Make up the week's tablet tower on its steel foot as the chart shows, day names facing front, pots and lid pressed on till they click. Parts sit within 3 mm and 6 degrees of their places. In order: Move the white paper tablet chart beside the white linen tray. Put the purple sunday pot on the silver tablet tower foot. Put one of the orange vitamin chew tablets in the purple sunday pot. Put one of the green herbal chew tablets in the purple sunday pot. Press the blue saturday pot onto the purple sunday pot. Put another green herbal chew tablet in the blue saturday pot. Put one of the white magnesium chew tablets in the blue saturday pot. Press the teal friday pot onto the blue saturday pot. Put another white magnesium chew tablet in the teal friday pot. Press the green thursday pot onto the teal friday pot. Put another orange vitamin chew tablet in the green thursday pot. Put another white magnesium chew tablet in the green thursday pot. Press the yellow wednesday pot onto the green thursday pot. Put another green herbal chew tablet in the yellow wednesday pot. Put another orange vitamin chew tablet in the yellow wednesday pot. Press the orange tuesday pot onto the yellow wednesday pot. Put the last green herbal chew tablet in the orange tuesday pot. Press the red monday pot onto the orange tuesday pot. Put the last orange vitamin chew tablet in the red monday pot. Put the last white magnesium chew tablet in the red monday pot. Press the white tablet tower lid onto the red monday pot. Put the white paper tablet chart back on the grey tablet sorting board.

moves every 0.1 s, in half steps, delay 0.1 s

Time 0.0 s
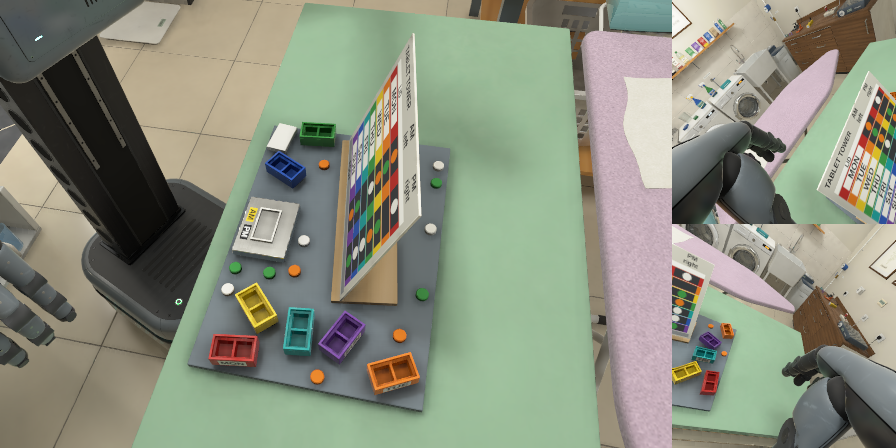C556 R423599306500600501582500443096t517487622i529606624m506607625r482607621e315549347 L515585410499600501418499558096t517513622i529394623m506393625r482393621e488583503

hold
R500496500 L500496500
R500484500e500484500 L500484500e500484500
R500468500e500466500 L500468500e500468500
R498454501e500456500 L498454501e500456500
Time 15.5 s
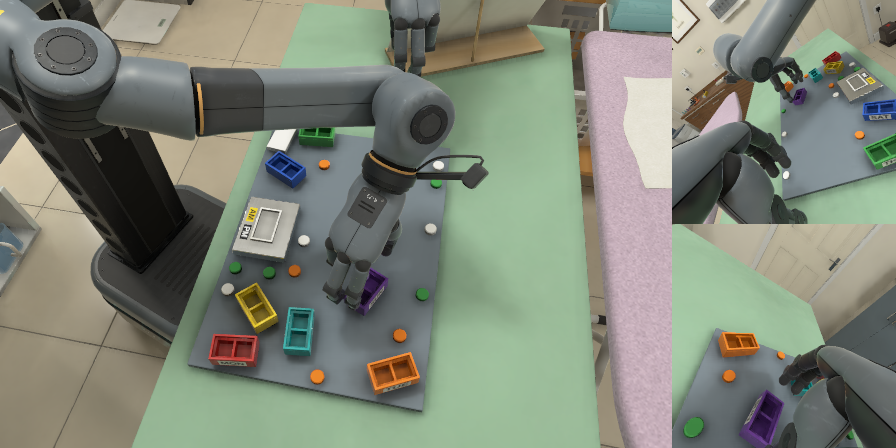C556 R503651337500600500440500420073t517502623i528591625m506591625r487540567e429586356 L515632417500600500488500599049t517486624i527420625m506420624r487460566e482573524

L428566489
L449556495
L469542499
L489524502
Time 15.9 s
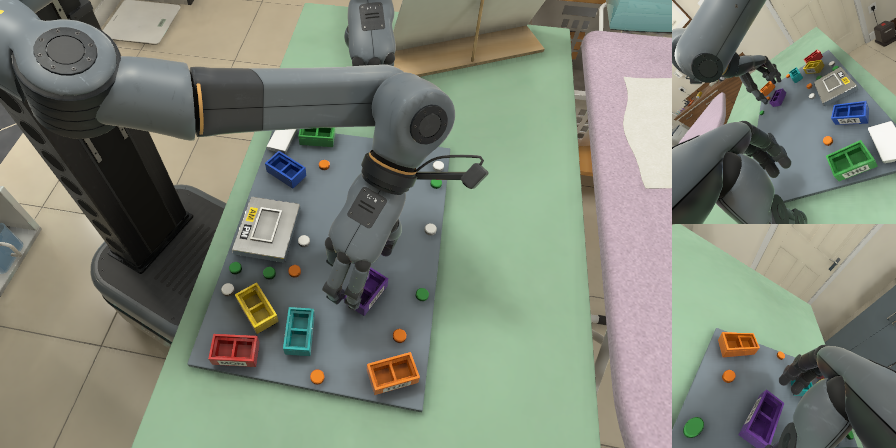C556 R503651337500600501440500420073t517502623i528591625m506591625r487540567e429586356 L502645415500600500489500599049t517486624i527420625m506420624r487460566e479580525

hold
L500500500
hold
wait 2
R503514498
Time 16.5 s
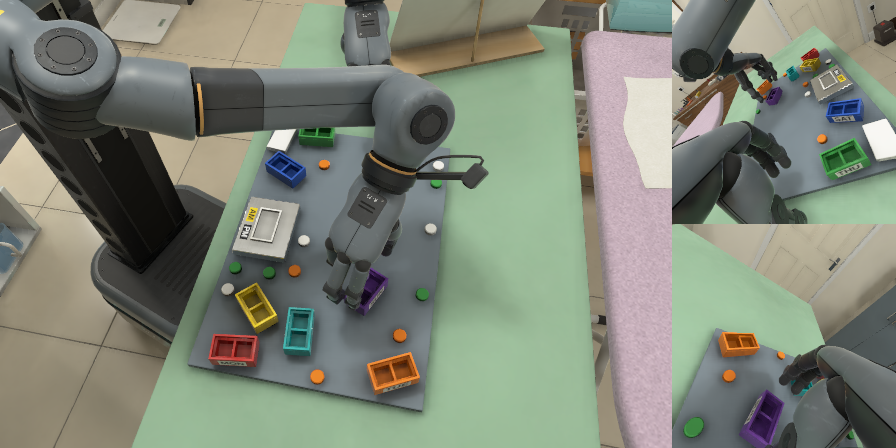C556 R503651337500600500440500420073t517502623i528591625m506591625r487540567e429586356 L501647415500600500489500599049t517486624i527420625m506420624r487460566e479582525

R506530494
R505534497
R502528499499498498500
R500522500
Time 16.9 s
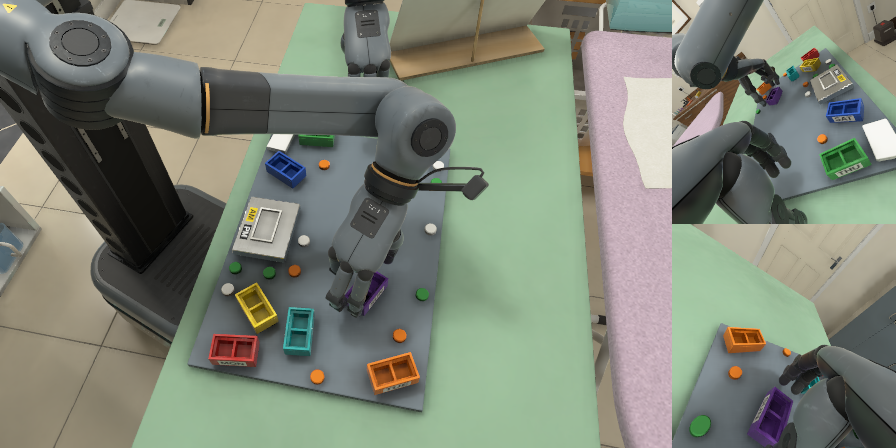C556 R504656336500600501440500420073t517502623i528591625m506591625r487540567e430587361 L501647415500600500489500599049t517486624i527420625m506420624r487460566e479582525

R499514498
R500508500
hold
hold
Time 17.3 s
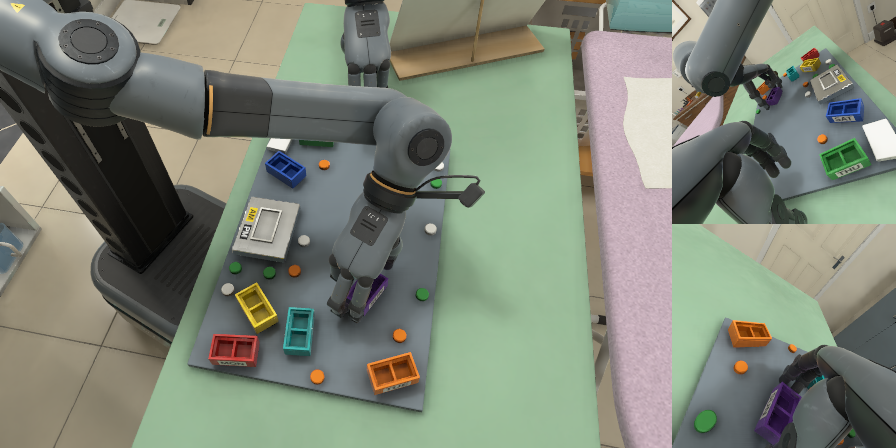C556 R504660336500600500441500419073t517502623i528591625m506591625r487540567e431588363 L501647415500600500489500599049t517486624i527420625m506420624r487460566e479582525

hold
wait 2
Rt500507500i500495500m500495500
hold
Rt500507500i500495500m500495500
